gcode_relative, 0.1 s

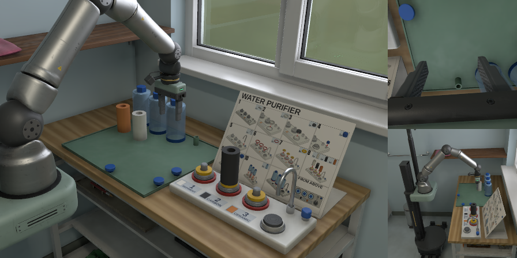R 604 68 185, 0 0 -100, -1 100 0, 71. Base. Camera -341 -938 765, 66 62 -42, 69 -72 2

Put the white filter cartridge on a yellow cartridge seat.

G91 G1 X2.6 Y23.2 Z-1.3
